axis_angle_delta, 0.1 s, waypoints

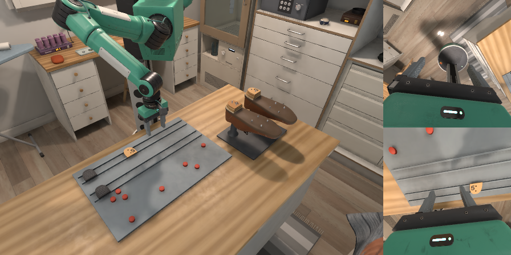R 136 -643 125, 0 0 -100, -65 -76 0, 63. L 416 184 371, 0 0 -100, 0 -100 0, 110. Base. Camera 376 -1391 797, -9 75 -65, 99 12 0

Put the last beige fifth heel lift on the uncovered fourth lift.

right position: -8.2 -3.9 -3.7; rotation: -0.01 0.17 0.98 1.5
left position: 0.0 -0.1 0.0; rotation: 0.80 0.59 0.06 0.1
base: 0.0 0.1 0.0
